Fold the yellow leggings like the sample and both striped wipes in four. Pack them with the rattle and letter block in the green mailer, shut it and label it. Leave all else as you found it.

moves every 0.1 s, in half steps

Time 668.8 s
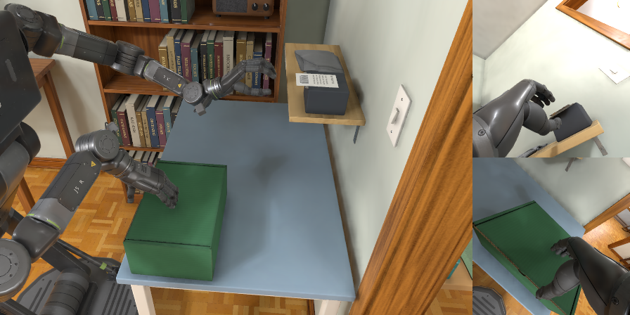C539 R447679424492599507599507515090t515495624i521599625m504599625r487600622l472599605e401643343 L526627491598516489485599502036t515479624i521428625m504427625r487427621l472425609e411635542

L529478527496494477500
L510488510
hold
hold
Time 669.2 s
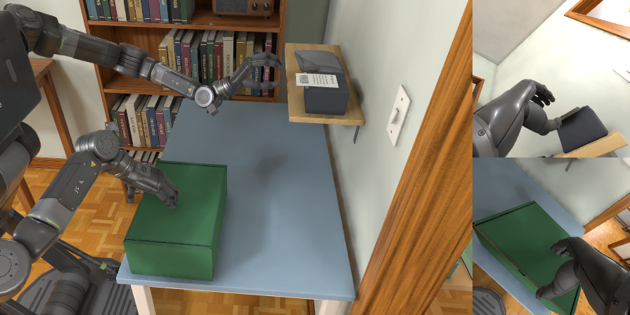C539 R447679424492599507599507515090t515495624i521599625m504599625r487600622l472599605e401643343 L530624495599505491495600500036t515479624i521428625m504427625r487427621l472425609e414635538

hold
hold
hold
L497498495
L497498495
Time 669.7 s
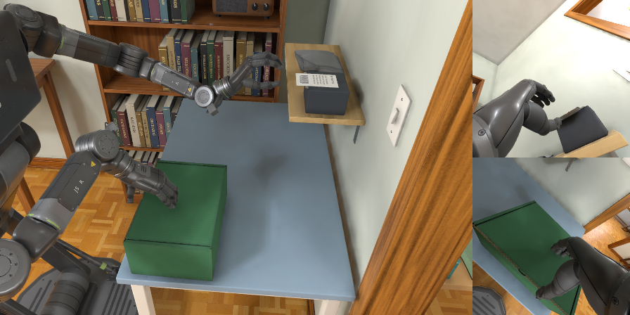C539 R447679424492599507599507515090t515495624i521599625m504599625r487600622l472599605e401643343 L530624495599506491494600500036t515479624i521428625m504427625r487427621l472425609e414635538

hold
hold
L520500495t500497500i500503500m500503500r500502500l500503500
L542502492t500495500i500505500m500505500r500504500l500505500
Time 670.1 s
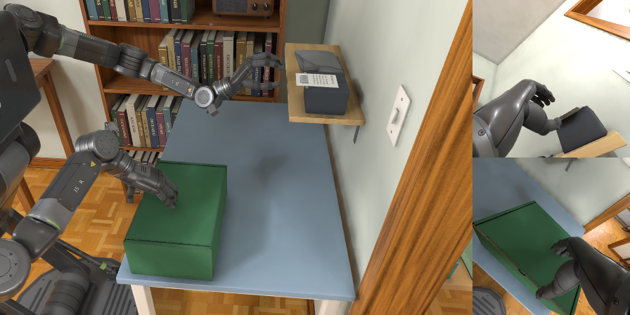C539 R447679424492599507599507515090t515495624i521599625m504599625r487600622l472599605e401643343 L530625494599506491494600500036t515479624i521428625m504427625r487427621l472425609e415635537

L557504491t500498500i500501500m500501500r500505500
L554504490t500493498i500503499m500502499r500505500l500504500
L542500492t500497500i500504500m500504500l500503500
L525498495t500496499i500503500m500502500
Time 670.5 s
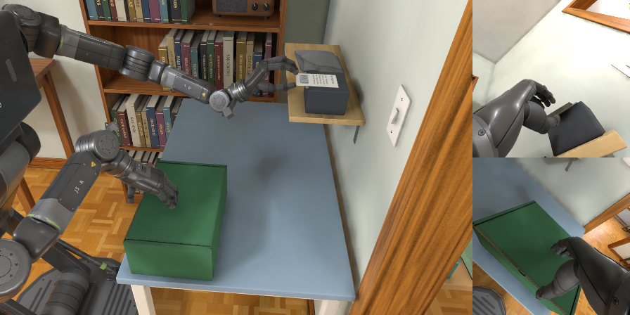C539 R447679424492599507599507515090t515495624i521599625m504599625r487600622l472599605e401643343 L542626492599505491495600500024t515472624i521433625m504432625r487433621l472431609e423632527

L515496498t501491498i500505499m500503499
L513496499t500501500i501500500m499500500
L509496500t500497500i500502500m500502500
Lt499505502i500499501m500501501
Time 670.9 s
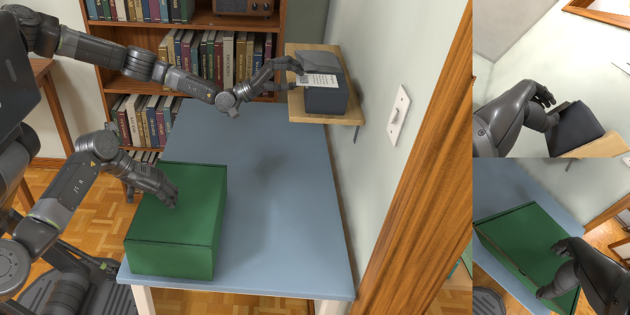C539 R447679424492599507599507515090t515495624i521599625m504599625r487600622l472599605e401643343 L545625492599505491495600500019t516469623i521435625m504434625r487434621l472432609e425631523

Lt500498500i499501500m500501500
Lt500503501i500499500
hold
L497498499
Lt500498500i500502500m500502500r500502500l500503500
L499498498t500495500i500504500m500504500r500504500l500505500
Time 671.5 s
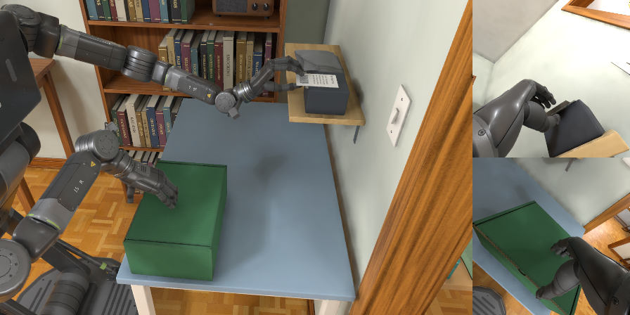C539 R447679424492599507599507515090t515495624i521599625m504599625r487600622l472599605e401643343 L545626492599506491494600500021t515471624i521435625m504435625r487434621l472433609e425631523

L502498499t500495500i500504500m500504500l500505500
Lt500495500i500504500m500504500r500504500l500505500
Lt500495500i500504500m500504500r500504500l500505500
Lt500495500i500504500m500504500r500504500l500505500
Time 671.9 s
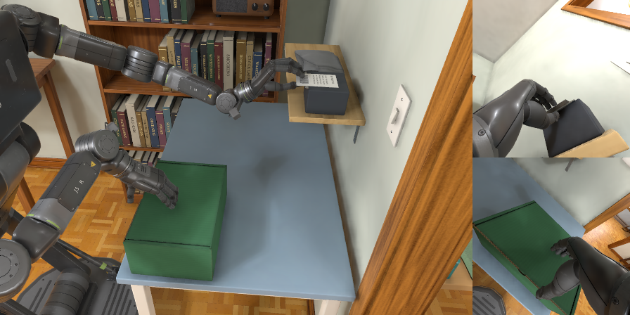C539 R447679424492599507599507515090t515495624i521599625m504599625r487600622l472599605e401643343 L546626492599506491494600500009t516464625i521441625m504441625r487440621l472440609e426630522

Lt499495500i500505500m500505500r500504500l500505500
Lt499495500i500505500m500505500r500504500l500505500
Lt500495500i500505500m500505500r500504500l501504500
Lt500498500i500504500m500502500r500505500
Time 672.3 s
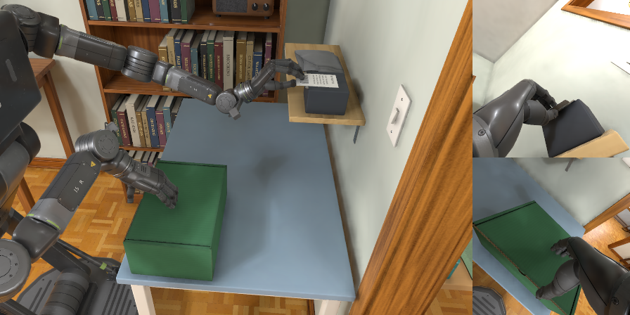C539 R447679424492599507599507515090t515495624i521599625m504599625r487600622l472599605e401643343 L546626492599506491494600500000t515460625i521446626m504446626r487445621l472446609e426630522

Lt501493497i500502499m500501499r500506500l500503500
Lt502486494i499505497m500502498l500502500
Lt502482492i499507496m500503497r501502499
Lt502483493m500504498r501504498
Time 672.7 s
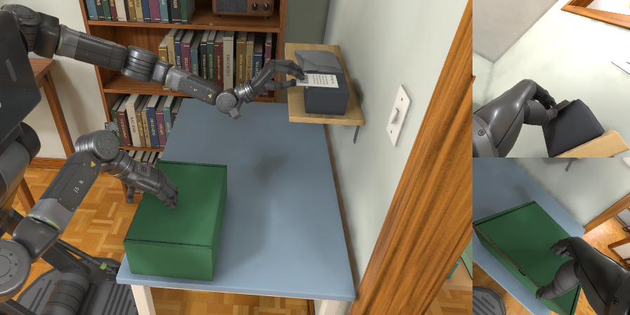C539 R447679424492599507599507515090t515495624i521599625m504599625r487600622l472599605e401643343 L546626492599506491494600500000t515458624i521447625m504446625r487447622l472448609e426630522

hold
Lr500504498
hold
Lm501504498
L495496499
hold
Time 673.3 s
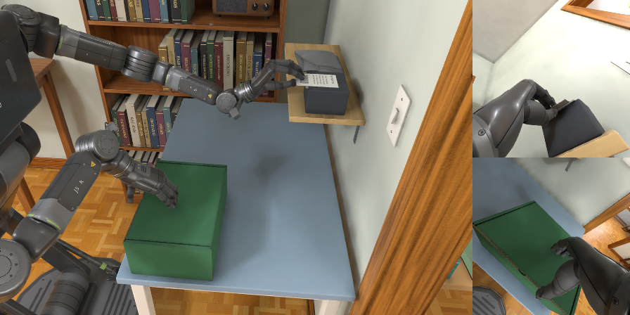C539 R447679424492599507599507515090t515495624i521599625m504599625r487600622l472599605e401643343 L546626492599506491494600500000t515457624i521447625m504446625r487447622l472448609e426630523

Lt501485494
hold
hold
L491496500
